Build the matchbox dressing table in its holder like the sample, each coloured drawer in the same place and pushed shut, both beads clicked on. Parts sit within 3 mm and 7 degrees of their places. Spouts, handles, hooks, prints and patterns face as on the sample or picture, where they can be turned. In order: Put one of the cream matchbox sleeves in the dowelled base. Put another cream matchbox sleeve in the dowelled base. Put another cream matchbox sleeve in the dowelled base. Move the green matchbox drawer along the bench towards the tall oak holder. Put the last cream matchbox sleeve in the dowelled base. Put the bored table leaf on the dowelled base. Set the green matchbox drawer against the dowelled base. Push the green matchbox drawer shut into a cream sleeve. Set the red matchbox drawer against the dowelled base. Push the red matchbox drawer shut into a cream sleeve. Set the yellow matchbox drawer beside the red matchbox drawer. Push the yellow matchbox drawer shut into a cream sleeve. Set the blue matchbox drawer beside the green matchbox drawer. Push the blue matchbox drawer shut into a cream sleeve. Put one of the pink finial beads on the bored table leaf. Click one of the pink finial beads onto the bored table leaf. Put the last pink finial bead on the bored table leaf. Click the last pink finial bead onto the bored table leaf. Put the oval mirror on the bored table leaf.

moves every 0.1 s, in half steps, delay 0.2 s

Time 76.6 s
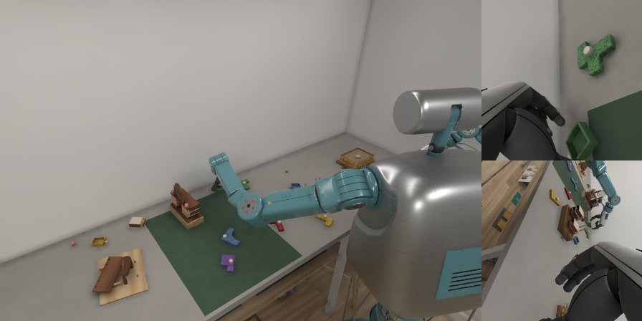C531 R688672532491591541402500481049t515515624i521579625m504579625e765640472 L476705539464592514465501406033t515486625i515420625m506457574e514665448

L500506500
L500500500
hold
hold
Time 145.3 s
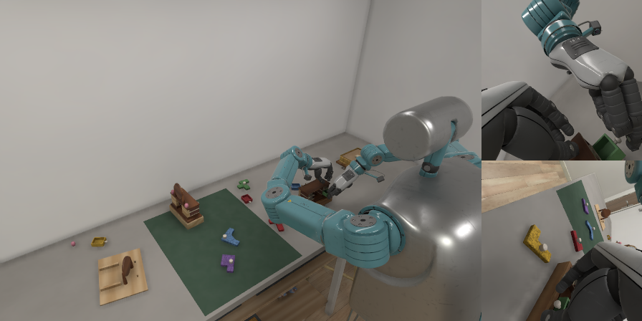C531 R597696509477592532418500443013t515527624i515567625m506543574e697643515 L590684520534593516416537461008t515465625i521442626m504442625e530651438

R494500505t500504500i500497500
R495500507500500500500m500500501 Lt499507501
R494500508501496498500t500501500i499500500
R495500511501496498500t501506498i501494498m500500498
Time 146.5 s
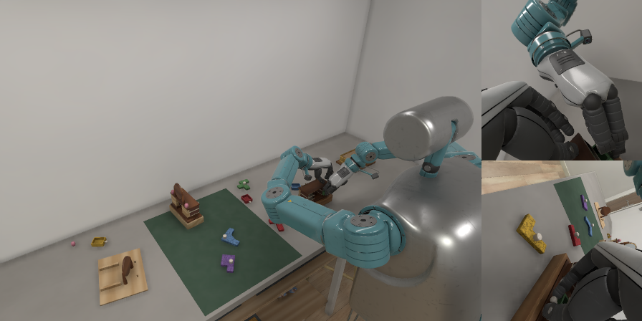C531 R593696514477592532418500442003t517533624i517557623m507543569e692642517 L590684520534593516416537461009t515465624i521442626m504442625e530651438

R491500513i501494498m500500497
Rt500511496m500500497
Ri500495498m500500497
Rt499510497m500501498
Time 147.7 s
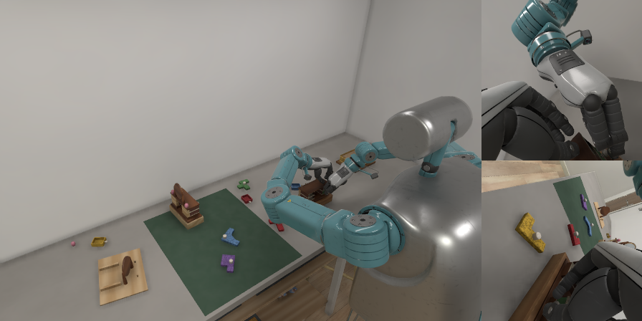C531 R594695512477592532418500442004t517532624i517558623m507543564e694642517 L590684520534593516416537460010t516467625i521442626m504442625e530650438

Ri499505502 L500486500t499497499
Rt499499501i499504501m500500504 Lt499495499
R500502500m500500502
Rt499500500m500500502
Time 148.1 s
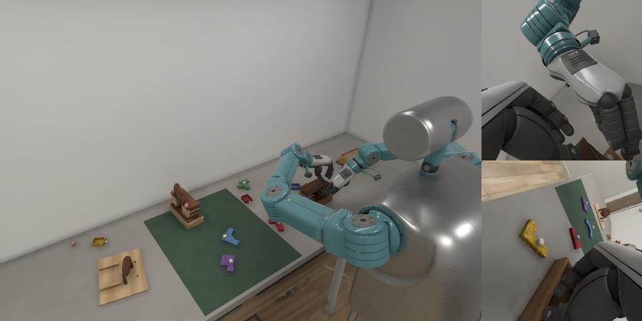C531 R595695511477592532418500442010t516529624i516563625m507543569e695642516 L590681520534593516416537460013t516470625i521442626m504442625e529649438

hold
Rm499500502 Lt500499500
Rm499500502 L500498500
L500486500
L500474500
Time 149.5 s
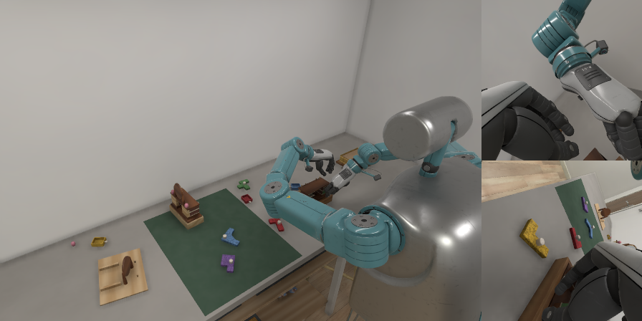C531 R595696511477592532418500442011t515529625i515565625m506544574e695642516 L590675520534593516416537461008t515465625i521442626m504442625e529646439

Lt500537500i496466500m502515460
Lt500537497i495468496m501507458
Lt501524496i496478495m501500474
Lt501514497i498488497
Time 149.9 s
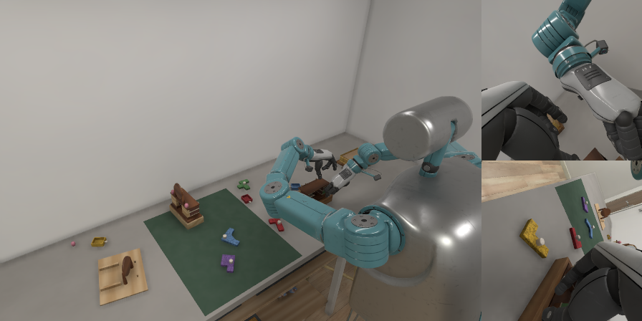C531 R595696511477592532418500442011t515529625i515565625m506544574e695642516 L590675520534593516416537461043t514493627i518411628m505459594e529646439

Lm500499496
hold
R507494497 L491496499500500503500t500490502i500511502
R517484493 L474490499501498506500t500488502
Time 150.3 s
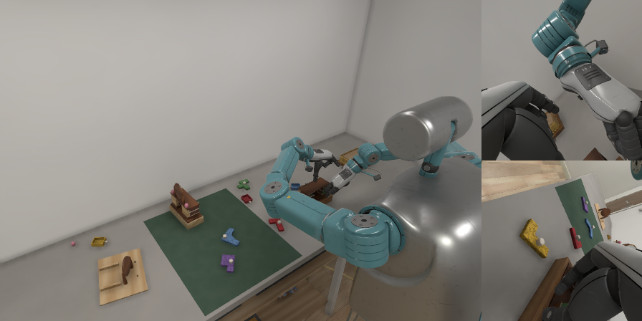C531 R595696511477592532418500442011t515529625i515565625m506544574e695642516 L590675520534593516416537461072t515512623i516394624m506457576e529646439

R533478501 L450480499505496511500t500488501i500511501
R551476521 L428474498507494515500t500489500i500510500e464468482
R564478540 L413472498507494517500t499491500i499511500e460464477
R571478548 L403476498506494519500t499490500i499511500
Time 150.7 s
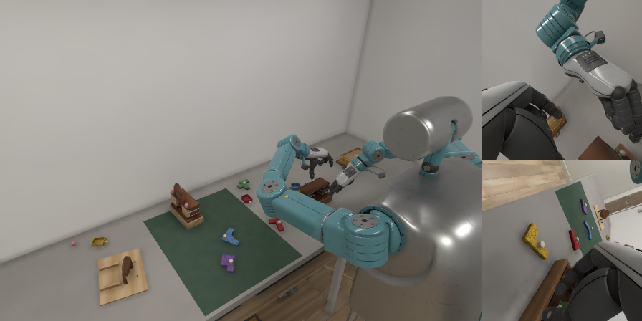C531 R601692512477592532418500442011t515529625i515565625m506544574e701639514 L580671520527594520415533459052t516499625i516408626m506456575e524642436

R570478550 L397484496506494519500t500499500i499500500
R561480545 L395490497505494518500t500494500i500504500m500500498
R550486537 L394494498506494516500t500499500m500500499
R538490526 L394500498506494516500i501503500
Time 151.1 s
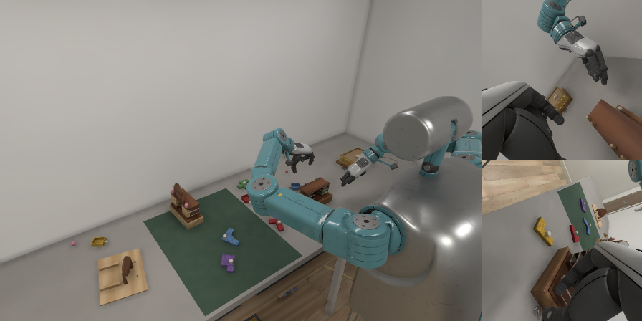C531 R614688521477592532418500442011t515529625i515565625m506544574e711635509 L562668519515596524413524457041t515492625i515415626m506456575e518638432

R525494517 L394508498506494516500t500498500i500503500m500500501e479486481
R511496508 L396516498505494518500t500497500
L401530499505494518500
L408548499505494518500t500501500
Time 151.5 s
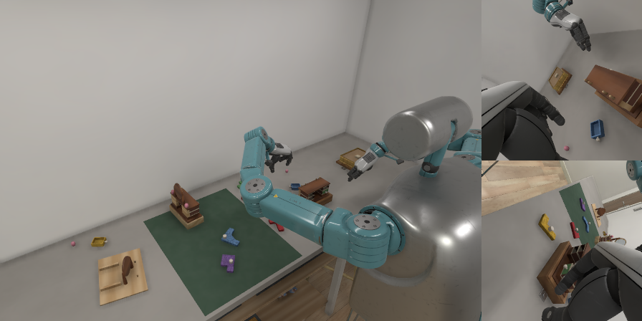C531 R621686526477592532418500442011t515529625i515565625m506544574e717633505 L539668519503596529413516454037t515490625i515419626m506456574e513636428

L415562499506496516500t501495499i501507499m500500499
L425572499506496516500t500500499i500500499m501500500
L437576500504494515500t500499500i500499500
L448570500504494512500t500501500m500500501
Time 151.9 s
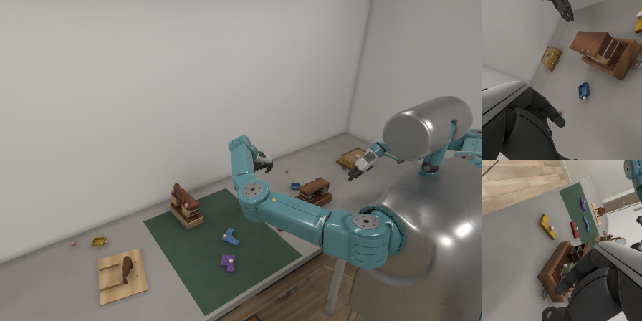C531 R621685526477592532418500442011t515529625i515565625m506544574e717633504 L520679519490594532413508452031t515486625i515423625m506456574e512638425

L458558500503496510500
L468544500503498507500
L480528501501498506500
L492512501
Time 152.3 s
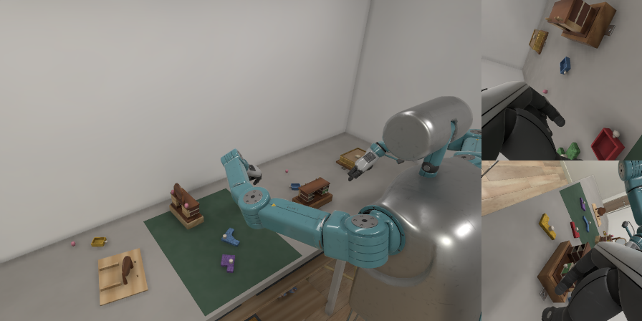C531 R621685526477592532418500442011t515529625i515565625m506544574e717633504 L508693519482592534414502449033t515486624i515420626m506456575e513645425

hold
L500500500
hold
L500502500
L505512496
L513528492e492510487
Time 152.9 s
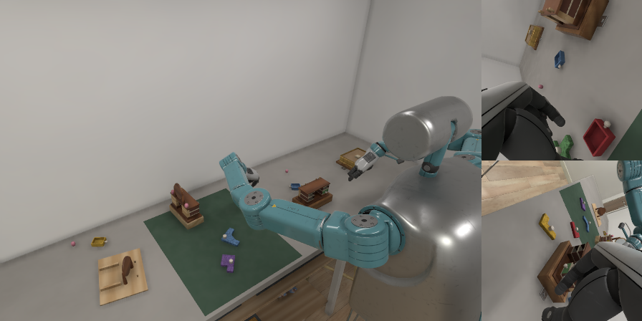C531 R621686526477592532418500442011t515529625i515565625m506544574e717633504 L507695519480592534414500449033t515486624i515420626m506456575e513645425

L514536490
L511538491
L506534495
L504530498
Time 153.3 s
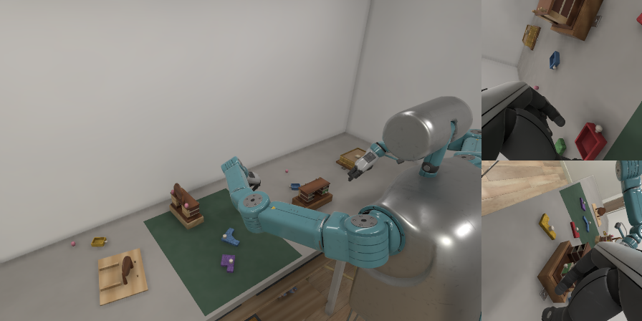C531 R621686526477592532418500442011t515529625i515565625m506544574e717633504 L509699518480592534414500449033t515486624i515420626m506456575e512647424

L503526500
L500524500
L498516499
hold
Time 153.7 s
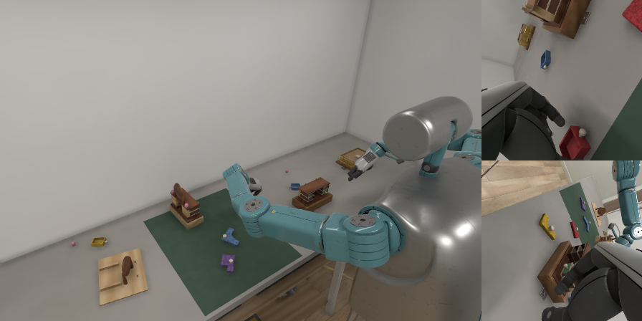C531 R621686526477592532418500442011t515529625i515565625m506544574e717633504 L510706517480592534414500449033t515486624i515420626m506456575e513650423

hold
Lt500497500i500503500
Lt500494500i500505500
Li500505500
Lt500495500i500506500
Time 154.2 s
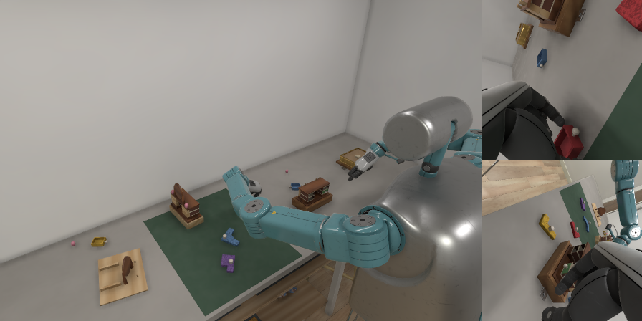C531 R621685526477592532418500442011t515529625i515565625m506544574e717633504 L510708517480592534414500449031t515485624i515421626m506456575e514651423

Lt500496500i500506500
Lt500496500i500506500
Lt500496500i500506500
Lt500496500i500506500
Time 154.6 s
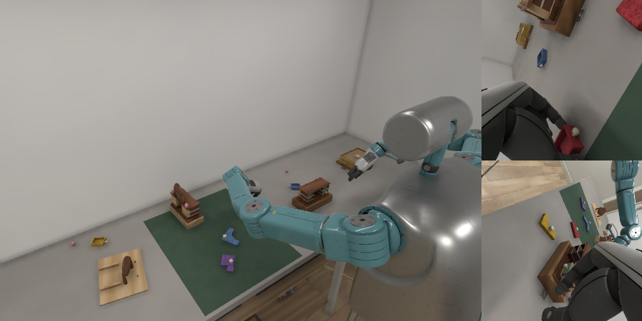C531 R621686526477592532418500442011t515529625i515565625m506544574e717633504 L510708517480592534414500449022t515479624i515428626m506456575e514651423

Lt500499500i500504500
Lt500497499i501505498m500500499
Lt500493498i501508497m500500497
Lt500492498i501508498
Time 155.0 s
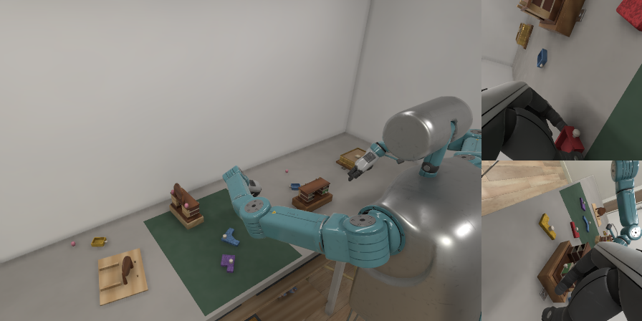C531 R621686526477592532418500442011t515529625i515565625m506544574e717633504 L510708517480592534414500449019t515478625i515431626m506456575e514651423

Lt500491499m500500497
Lm500500497
Lt501492499m500500497
Lm500500497
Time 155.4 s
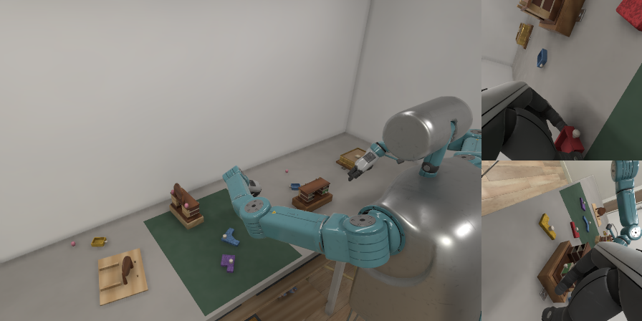C531 R621686526477592532418500442011t515529625i515565625m506544574e717633504 L510708517480592534414500449018t515477624i515433625m506456572e514651423

hold
Lm500500497
R494494498497498500500t500506500i500495500 L500494500
R477478494493496500500 L500480500
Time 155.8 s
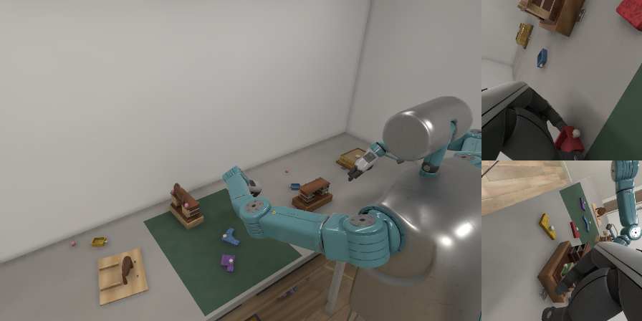C531 R621686526477592532418500442011t515529625i515565625m506544574e717633504 L510708517480592534414500449018t515477624i515432625m506456568e514651423

R458462487484494501500 L508468496m500500497
R441450480479490502500t500502499 L526468484
R425450474474488502500t500506498i501494498m500500499e429502545 L549474469500498500500
R409462470472488502500t500501500i500499500m500499500e415504548 L571482455500496500500m500499498e460488442
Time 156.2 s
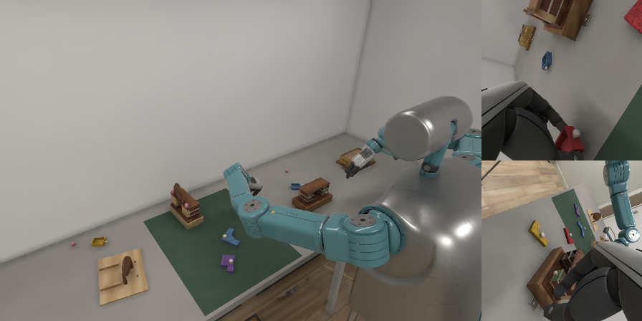C531 R613679523475594522421493439003t515534625i515561625m506544574e710634509 L512702516480592534414500448018t515477624i515432625m506456564e511650420

R401478467472488502500t500506499i501494499m500500499 L587488446500496500500e463486445
R401494467473488503500t501509497i502491497m500500497 L595492442e470488452
R405504468476488503500t500498501i500501501m500500501 L597490441500496497500e479490461
R413512471477488501500i499504501m500500501 L597490441500496497500
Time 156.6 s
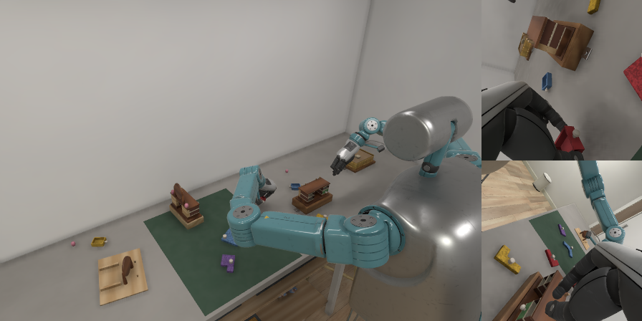C531 R596673517473596503426482435000t515538624i516557625m506543574e696635517 L526700507478592534416500446018t515477624i515432625m506455563e505648412

R425518474477490501500 L599488443500496497500
R435526478479492502500 L601490447500496497500
R445528484482492502500t500499500 L603486455498496499500
R456526486484492501500 L607486463500496500500
